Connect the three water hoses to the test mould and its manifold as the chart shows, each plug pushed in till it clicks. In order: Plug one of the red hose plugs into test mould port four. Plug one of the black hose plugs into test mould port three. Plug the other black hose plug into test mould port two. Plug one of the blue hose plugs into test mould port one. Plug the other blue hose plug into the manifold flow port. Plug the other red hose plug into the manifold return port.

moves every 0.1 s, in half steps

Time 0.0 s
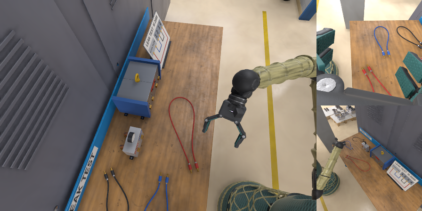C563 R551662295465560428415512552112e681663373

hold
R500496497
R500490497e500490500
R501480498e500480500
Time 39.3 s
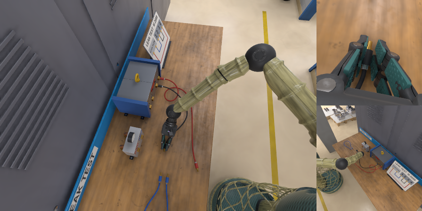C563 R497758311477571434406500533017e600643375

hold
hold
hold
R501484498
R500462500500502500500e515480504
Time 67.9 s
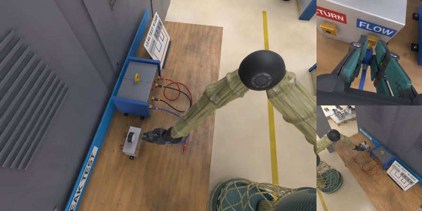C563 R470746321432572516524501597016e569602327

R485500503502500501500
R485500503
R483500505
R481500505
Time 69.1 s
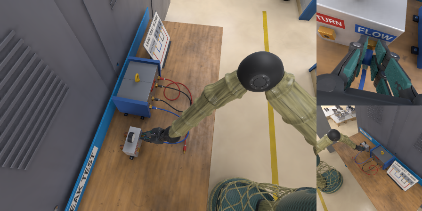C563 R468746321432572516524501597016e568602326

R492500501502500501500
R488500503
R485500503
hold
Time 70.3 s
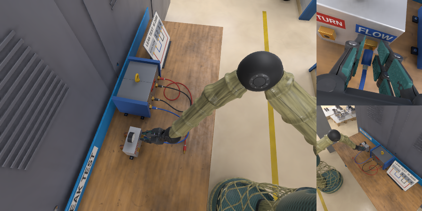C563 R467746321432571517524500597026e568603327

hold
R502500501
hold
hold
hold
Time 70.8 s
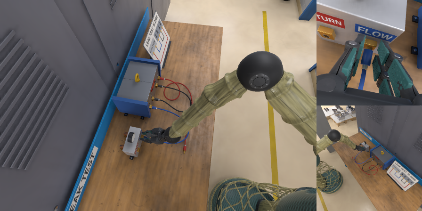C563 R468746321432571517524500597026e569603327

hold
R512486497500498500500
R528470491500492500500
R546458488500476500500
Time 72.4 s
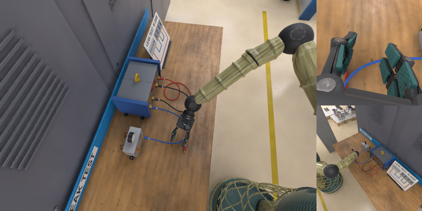C563 R516734313468572439411499545054e628626383

R570544492498446499500
R552554493498460499503e490548510
R527550496498478499500e485540506
R508538499e486524502
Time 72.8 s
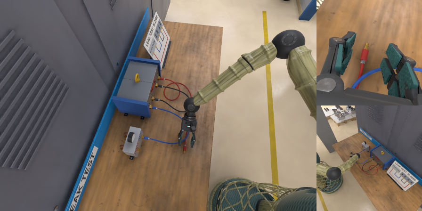C563 R527745312488572431401500517057e628636385

R501520498e494510501
hold
hold
hold
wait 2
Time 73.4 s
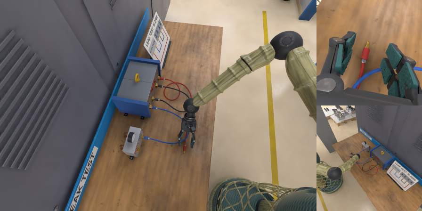C563 R527747312488572431401500517057e627637385

hold
hold
R500498497
hold
R500498497
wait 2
R499506494500500500483
R499516489500500500470
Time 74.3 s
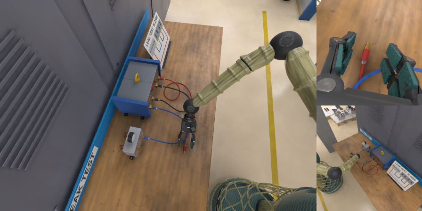C563 R527747312488572431401500517056e627637385

R497526485500502500500
R497534482
R498538483
R498536490
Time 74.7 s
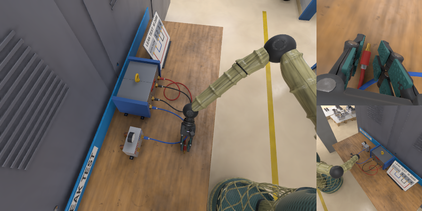C563 R526755308488572431402500518027e622640384

R499530494e492518501
R500520497e494514501
R501510498e497506500
Re502502501
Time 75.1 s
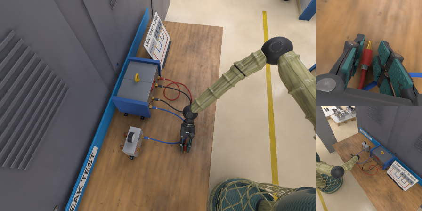C563 R526758308488572431402500518027e620643384

hold
R500504500501500498490
R500504500501500498490
R500504500500500500473
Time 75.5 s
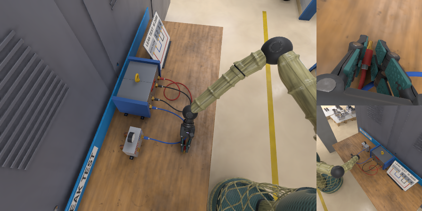C563 R526758308488572432402500518017e620643384

hold
hold
hold
R499490492
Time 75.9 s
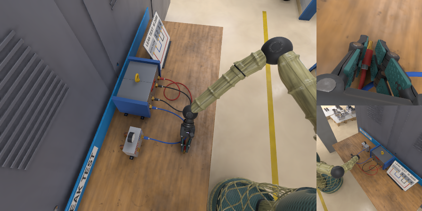C563 R526758308487572432402500518016e621643384

R497474485
R494460469502502501500
R494456454500508500500
R490458436500528500500e494458488
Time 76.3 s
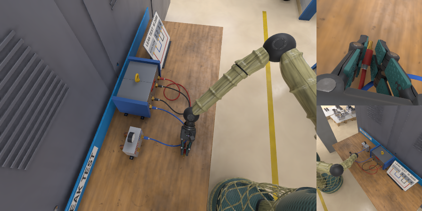C563 R525750300484572433403500523016e619637383

R484464428500548500500
R469468439499558502500
R453474460499560502500
R444484481500560500500
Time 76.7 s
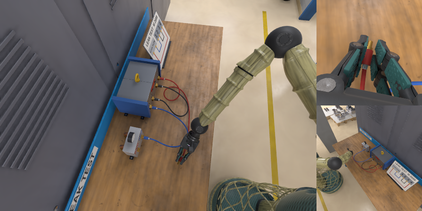C563 R517744289457571444421500561016e613623376

R442490499500562500500
R440492511502562501500
R441494516502562501500
R439496518502562501500e418444411
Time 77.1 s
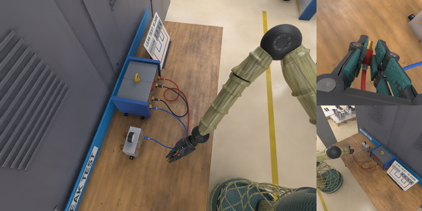C563 R504743291437571469456500590016e599610362

R438498520502564501500e412450401
R435500517502564501500e414460400
R431500519502562501500e415472396
R424502518503560500500e414478390
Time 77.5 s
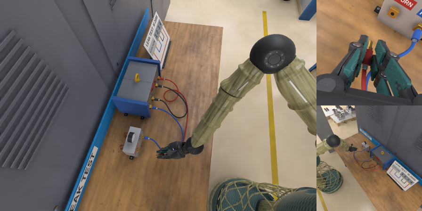C563 R490743296430571499499500600016e581601342

R422506517503556500500e420488392
R429508515502540501500e437500416
R440508514502520501500
R452506512
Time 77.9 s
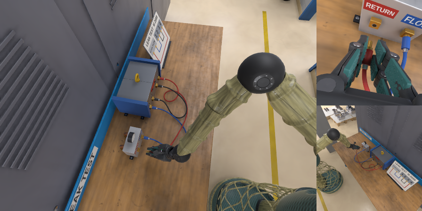C563 R475744299432571517524499597016e568601325

R464506510
R473504504
R480502502
R489500501
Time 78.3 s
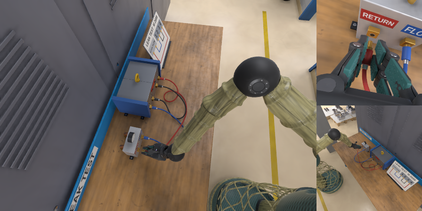C563 R470745300431571517523499597016e565603323

hold
hold
hold
hold
R497500500
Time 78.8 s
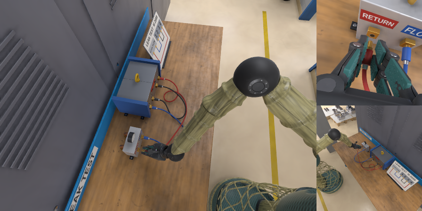C563 R470745300431571517523499597016e565603323

R493500502500502500500
R490500502
R489500501
R489500501
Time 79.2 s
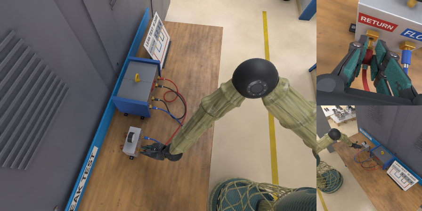C563 R468746301432571517524500597016e565604322

R490498502
R490498502
R489498501e495500491
R489500501e493500489
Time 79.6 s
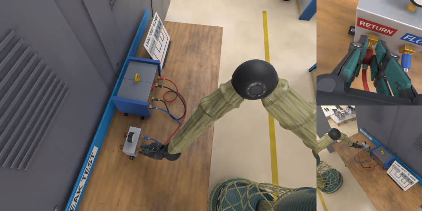C563 R466746301432571517524500597016e564604321

R488500503
R486500504
R485500503
R486500504
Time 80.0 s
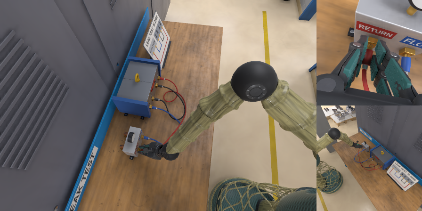C563 R464746301432571517524500597016e563604319

R481500505
R478500505
R477500507
R478500505
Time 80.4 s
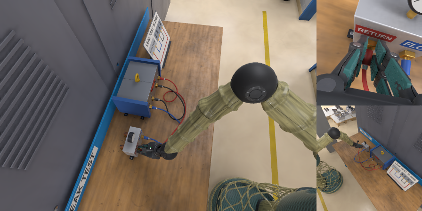C563 R463745302433572517524500597016e562604318

R498500499500500503500
hold
R499502502
hold
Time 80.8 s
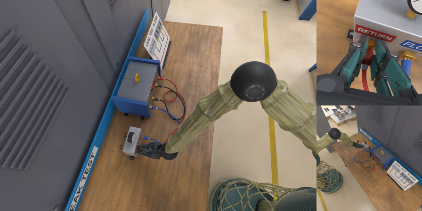C563 R463745302432571517524500597016e563604319

hold
hold
R492500501500502503500
R488500503
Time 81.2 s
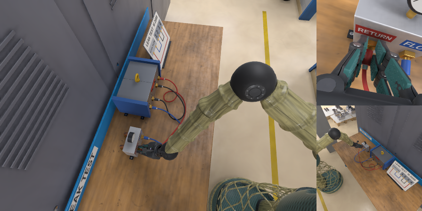C563 R463745302432571517524500597016e563605319

R485500503
hold
hold
R496500502
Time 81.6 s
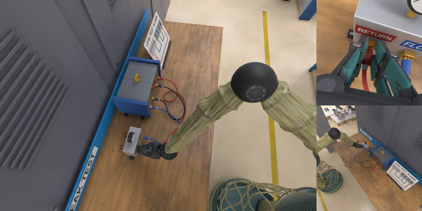C563 R463745302433572517524500597016e562604319

R503500500
R506500499
R504500498500500500510
R501500498500500500509
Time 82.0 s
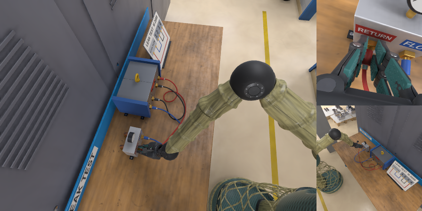C563 R463745302431571517524500597020e563605321

R498500499
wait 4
R500500500
hold
hold
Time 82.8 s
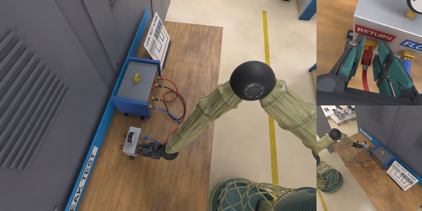C563 R463746302431571517524500597026e563605321

hold
R511488496
R523474493
R539456490e526450493
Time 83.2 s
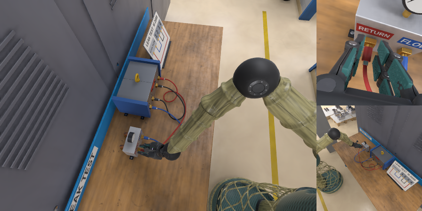C563 R465743301431571517524500597026e565603321

R548442488501500498530e537436489
R559428484e550426492
R568418483500500500540e560418492
R569414484500500500540
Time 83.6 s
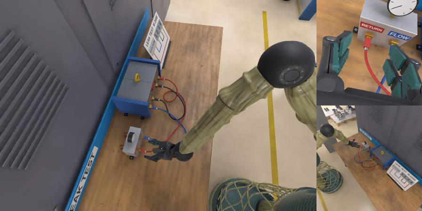C563 R478728298431570517524500597068e575587320

R568416483498500499540
R559426484500500497532
R550438486e555436473
R536456490e542454477
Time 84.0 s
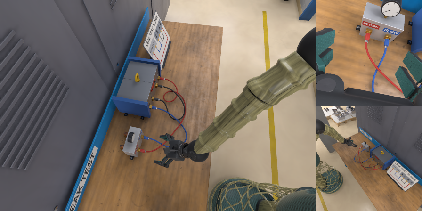C563 R492711294432571517524500597111e589572317

R525470494500502500500e528468484
R511484499
hold
R500500500
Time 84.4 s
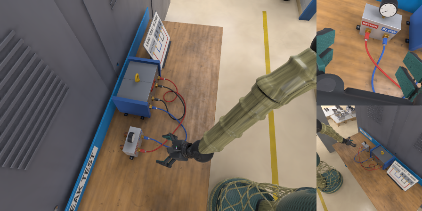C563 R494708294432571517525500597111e593567315

hold
R501500498
hold
hold
hold
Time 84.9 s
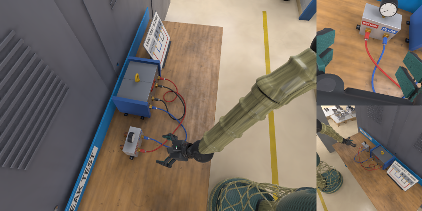C563 R494708294432571518525500597111e593567315

hold
hold
hold
hold
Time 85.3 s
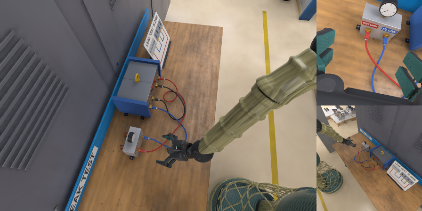C563 R494708294432571518525500597111e593567315

done
